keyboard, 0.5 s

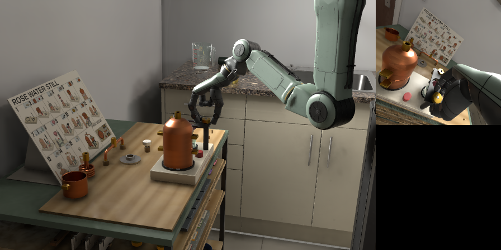R 64 488 1448, 0 100 0, -91 0 41, 35, tips 20 29 149, 30 83 150, 8 83 149, -13 49 80. Base. Camera 1504, 0 33 94, 100 -1 0

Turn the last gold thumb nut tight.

> s1 q42 x5 thumb 0 4 0 index 0 -3 1 middle 0 -3 1
